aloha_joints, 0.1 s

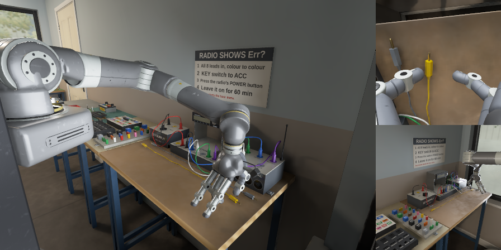R joints 6 94 -72 102 -57 -88 -49, 350 -444 879, 0 0 -100, -82 57 0, 53, tips 0 -39 163, 30 125 157, 0 37 163, -30 125 157. Torso joints 922. Base. Camera -263 -508 1323, 90 32 -29, 34 -94 1
[0.103, 1.634, -1.263, 1.784, -0.990, -1.530, -0.857, 0.34, 0.000, -0.039, 0.163, 0.030, 0.125, 0.157, 0.000, 0.037, 0.163, -0.030, 0.125, 0.157, 0.922, 0.000, 0.000, 0.000]

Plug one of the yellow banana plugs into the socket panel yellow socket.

[0.107, 1.636, -1.258, 1.773, -0.993, -1.522, -0.836, 0.31, 0.000, -0.039, 0.161, 0.030, 0.125, 0.157, 0.000, 0.032, 0.160, -0.030, 0.124, 0.157, 0.922, 0.000, 0.000, 0.000]
